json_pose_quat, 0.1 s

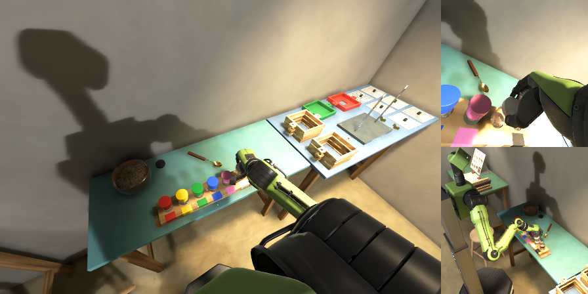R 422 -316 115, 21 -9 -97, 90 -38 22, 38, tips 15 18 124, 25 71 125, 6 72 125, -10 42 56. Base. Head -30 49. Camera 117 -40 701, 57 -33 -75, -50 -87 0
{"arm": {"position": [0.422, -0.316, 0.115], "rotation": [0.094, 0.829, 0.547, 0.062], "gripper": 0.038, "thumb": [0.015, 0.018, 0.124], "index": [0.025, 0.071, 0.125], "middle": [0.006, 0.072, 0.125], "ring": [-0.010, 0.042, 0.056]}, "base": [0.000, 0.000, 0.000], "head": [-0.525, 0.855]}

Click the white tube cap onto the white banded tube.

{"arm": {"position": [0.422, -0.316, 0.112], "rotation": [0.094, 0.827, 0.551, 0.062], "gripper": 0.023, "thumb": [0.017, 0.041, 0.119], "index": [0.023, 0.059, 0.122], "middle": [0.006, 0.060, 0.122], "ring": [-0.010, 0.041, 0.057]}, "head": [-0.523, 0.855]}
